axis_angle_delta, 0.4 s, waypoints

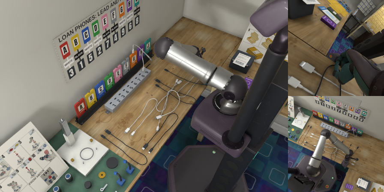R 305 -243 0, 0 0 -100, -99 -15 0, 0, tips 18 42 105, 19 55 109, 7 44 64, -10 43 57, -22 42 52. Base. Camera -175 811 1168, 45 -47 -76, -72 -69 0

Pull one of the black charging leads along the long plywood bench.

position: 0.0 0.0 0.0; gripper: 1.1; thumb: 0.0 -1.3 0.1; index: -0.1 1.0 -0.1; middle: 0.0 -0.1 1.0; ring: 0.0 -0.3 0.9; little: 0.1 -0.3 0.7
